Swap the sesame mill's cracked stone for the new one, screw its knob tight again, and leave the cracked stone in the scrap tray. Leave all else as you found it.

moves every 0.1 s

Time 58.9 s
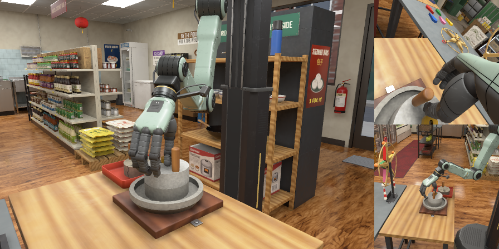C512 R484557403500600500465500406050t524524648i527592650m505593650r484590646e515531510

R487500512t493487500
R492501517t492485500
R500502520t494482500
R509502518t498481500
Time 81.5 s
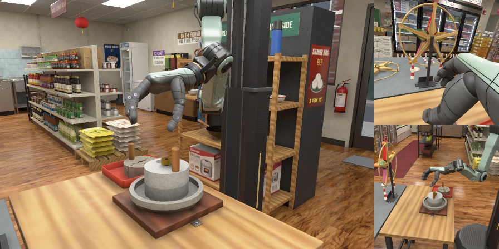C512 R482529402479582447404472495070t520511648i527600650m505600650r484601645e526533514

hold
hold
hold
hold
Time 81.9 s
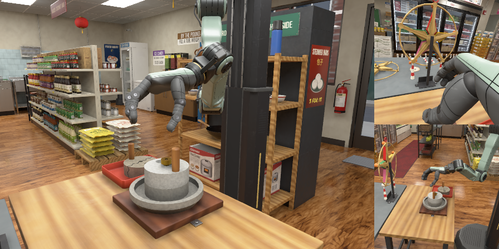C512 R482529402479582447404472495070t520511648i527600650m505600650r484601645e526533514

done
